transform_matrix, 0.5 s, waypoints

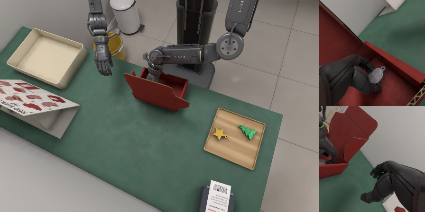R 473 -220 143, 31 16 -94, 83 44 34, 52, tips 13 7 105, 18 72 105, 3 72 105, -10 72 102, -23 74 92. L 452 -41 18, 0 0 -100, -99 12 0, 32, tips 13 -16 105, 20 -60 105, 5 -60 105, -9 -36 47, -18 -35 43. Base. Camera 778 244 869, -29 -22 -93, -40 91 -9
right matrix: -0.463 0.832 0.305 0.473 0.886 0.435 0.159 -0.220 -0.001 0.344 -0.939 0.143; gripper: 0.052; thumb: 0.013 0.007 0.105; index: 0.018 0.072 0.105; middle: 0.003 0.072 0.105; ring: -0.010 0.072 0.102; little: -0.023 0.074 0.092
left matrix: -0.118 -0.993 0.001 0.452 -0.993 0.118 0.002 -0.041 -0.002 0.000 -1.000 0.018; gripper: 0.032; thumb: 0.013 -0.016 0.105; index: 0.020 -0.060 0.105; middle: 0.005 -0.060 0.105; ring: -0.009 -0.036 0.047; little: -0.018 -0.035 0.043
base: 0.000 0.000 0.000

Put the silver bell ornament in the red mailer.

right matrix: -0.464 0.832 0.306 0.473 0.886 0.436 0.158 -0.220 -0.002 0.344 -0.939 0.143; middle: 0.003 0.071 0.106; little: -0.023 0.075 0.092
left matrix: -0.125 -0.992 -0.001 0.451 -0.992 0.125 0.004 -0.040 -0.003 0.001 -1.000 0.017; gripper: 0.036; thumb: 0.013 -0.013 0.105; index: 0.021 -0.062 0.106; middle: 0.005 -0.063 0.106; ring: -0.009 -0.035 0.047
